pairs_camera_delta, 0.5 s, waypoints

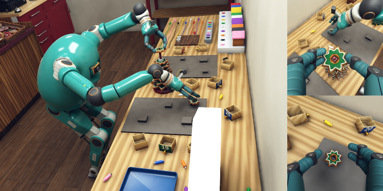R 247 -5 1369, 82 46 35, 16 39 -90, 55, tips 0 -37 145, 12 36 146, -12 36 147. L 81 -248 1448, 43 90 -10, -89 41 -21, 41, tips 0 30 146, 12 -27 146, -12 -30 147. Base. Camera 866, -14 -82 -56

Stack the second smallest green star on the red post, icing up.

R: position x=-1 y=+0 z=+0 rotation rx=-0.1 ry=-0.3 rz=+0.0 grip=+1 thumb thumb_x=+0 thumb_y=-1 thumb_z=+1 index index_x=+0 index_y=+0 index_z=+0 middle middle_x=+0 middle_y=+0 middle_z=+0 | L: position x=+5 y=+27 z=+19 rotation rx=+0.0 ry=+0.1 rz=-0.2 grip=-16 thumb thumb_x=+0 thumb_y=-3 thumb_z=-1 index index_x=+0 index_y=+0 index_z=+0 middle middle_x=+0 middle_y=+4 middle_z=-1 | base forward=+0 left=+0 turn_left=+0.0
